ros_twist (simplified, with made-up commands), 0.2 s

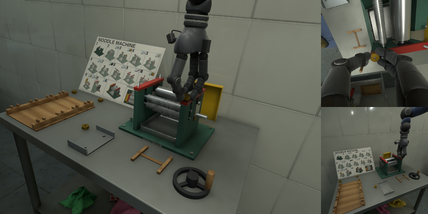R 597 -556 998, 0 0 -100, 72 -70 -1, 13, tips 0 -21 176, 15 11 178, -15 18 177. Camera 60 -482 1193, 91 -1 -42, 3 -100 8

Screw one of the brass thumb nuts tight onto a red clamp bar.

twist: {linear: {x: -0.012, y: -0.006, z: 0.004}, angular: {x: 0.01, y: 0.00, z: 0.42}}
gripper: {position: 0.013}
thumb: {thumb_x: 0.000, thumb_y: -0.035, thumb_z: 0.010}
index: {index_x: 0.000, index_y: 0.027, index_z: 0.007}
middle: {middle_x: 0.000, middle_y: 0.033, middle_z: 0.010}
